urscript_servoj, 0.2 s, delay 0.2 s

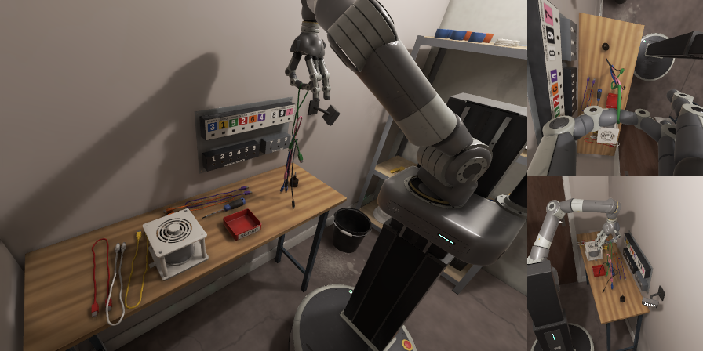R joints 30 52 -100 90 8 126 93, 109 -506 1335, 5 3 -100, -10 99 3, 0, tips 0 -8 155, 30 94 177, 0 13 157, -30 94 177. Torso joints 903. Base. Camera 784 146 1562, -53 -64 -55, -80 60 7
servoj([0.5315, 0.9020, -1.7438, 1.5682, 0.1421, 2.2036, 1.6305])
rq_move(255)
set_thumb([0.000, -0.008, 0.155])
set_index([0.030, 0.094, 0.177])
set_middle([0.000, 0.013, 0.157])
set_ring([-0.030, 0.094, 0.177])
set_torso([0.903])
set_base([0.000, 0.000, 0.0000])

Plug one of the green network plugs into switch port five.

servoj([0.5405, 0.9703, -1.8071, 1.5848, 0.1680, 2.2735, 1.7844])
rq_move(254)
set_thumb([0.000, 0.010, 0.144])
set_middle([0.000, -0.016, 0.139])
set_base([0.000, 0.000, -0.0001])
